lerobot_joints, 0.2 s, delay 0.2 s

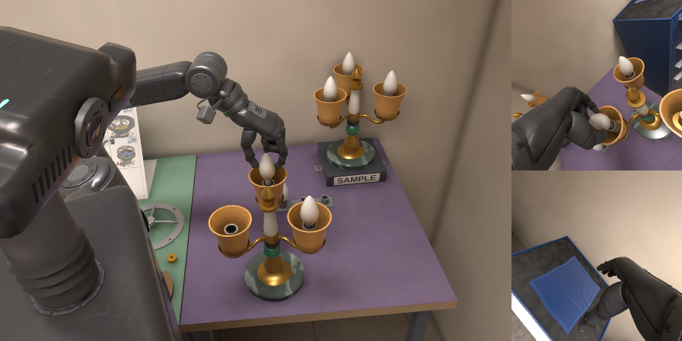R joints 18 109 19 87 108 -90 3, 338 -518 510, 0 0 -100, 100 0 0, 96, tips 15 -12 123, 21 106 124, 4 106 125, -13 107 122, -28 104 102. L joints 100 98 -87 128 97 -64 0, 331 352 268, 0 0 -100, -87 50 0, 21, tips 15 -21 124, 15 -71 125, 7 -44 68, -10 -41 62, -21 -41 56. Torso joints 376. Base. Camera 91 -308 811, 24 74 -62, 93 -37 -8
{"right_j1.pos": 17.9, "right_j2.pos": 108.6, "right_j3.pos": 19.0, "right_j4.pos": 87.3, "right_j5.pos": 107.7, "right_j6.pos": -89.5, "right_j7.pos": 3.4, "right_grip.pos": 100, "right_thumb_x.pos": 14.9, "right_thumb_y.pos": -12.0, "right_thumb_z.pos": 123.1, "right_index_x.pos": 21.1, "right_index_y.pos": 105.7, "right_index_z.pos": 124.2, "right_middle_x.pos": 3.9, "right_middle_y.pos": 106.3, "right_middle_z.pos": 125.3, "right_ring_x.pos": -12.6, "right_ring_y.pos": 106.7, "right_ring_z.pos": 121.6, "right_little_x.pos": -28.2, "right_little_y.pos": 104.4, "right_little_z.pos": 102.2, "left_j1.pos": 99.9, "left_j2.pos": 98.4, "left_j3.pos": -87.0, "left_j4.pos": 128.0, "left_j5.pos": 96.7, "left_j6.pos": -63.9, "left_j7.pos": 0.3, "left_grip.pos": 22, "left_thumb_x.pos": 14.7, "left_thumb_y.pos": -21.2, "left_thumb_z.pos": 123.9, "left_index_x.pos": 14.9, "left_index_y.pos": -70.6, "left_index_z.pos": 125.3, "left_middle_x.pos": 6.6, "left_middle_y.pos": -44.4, "left_middle_z.pos": 68.4, "left_ring_x.pos": -9.8, "left_ring_y.pos": -40.7, "left_ring_z.pos": 62.0, "left_little_x.pos": -21.4, "left_little_y.pos": -40.9, "left_little_z.pos": 55.8, "t1.pos": 376.3, "forward.pos": 0.0, "left.pos": 0.0, "turn_left.pos": 0.0}

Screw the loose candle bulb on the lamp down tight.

{"right_j1.pos": 18.0, "right_j2.pos": 108.6, "right_j3.pos": 19.0, "right_j4.pos": 87.3, "right_j5.pos": 107.7, "right_j6.pos": -89.5, "right_j7.pos": 3.4, "right_grip.pos": 100, "right_thumb_x.pos": 14.9, "right_thumb_y.pos": -12.0, "right_thumb_z.pos": 123.1, "right_index_x.pos": 21.1, "right_index_y.pos": 105.6, "right_index_z.pos": 124.3, "right_middle_x.pos": 3.9, "right_middle_y.pos": 106.3, "right_middle_z.pos": 125.3, "right_ring_x.pos": -12.6, "right_ring_y.pos": 106.7, "right_ring_z.pos": 121.6, "right_little_x.pos": -28.2, "right_little_y.pos": 104.3, "right_little_z.pos": 102.2, "left_j1.pos": 99.9, "left_j2.pos": 98.4, "left_j3.pos": -87.0, "left_j4.pos": 128.0, "left_j5.pos": 96.7, "left_j6.pos": -63.9, "left_j7.pos": 0.3, "left_grip.pos": 0, "left_thumb_x.pos": 13.0, "left_thumb_y.pos": -34.5, "left_thumb_z.pos": 121.7, "left_index_x.pos": 16.2, "left_index_y.pos": -56.7, "left_index_z.pos": 123.1, "left_middle_x.pos": 6.6, "left_middle_y.pos": -44.4, "left_middle_z.pos": 69.4, "left_ring_x.pos": -9.8, "left_ring_y.pos": -40.4, "left_ring_z.pos": 62.7, "left_little_x.pos": -21.8, "left_little_y.pos": -40.6, "left_little_z.pos": 56.8, "t1.pos": 376.3, "forward.pos": 0.1, "left.pos": 0.0, "turn_left.pos": 0.0}
